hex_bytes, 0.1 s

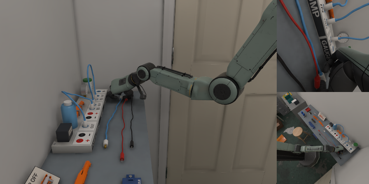R -97 462 1071, -4 76 64, -100 -5 0, 12, tips 22 35 129, 23 79 130, 8 52 89, -14 48 80. Base. Camera 467, 0 37 93, 100 0 0

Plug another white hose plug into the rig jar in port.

81180280C800800800E5C800800800800800800800800800800800800800800800
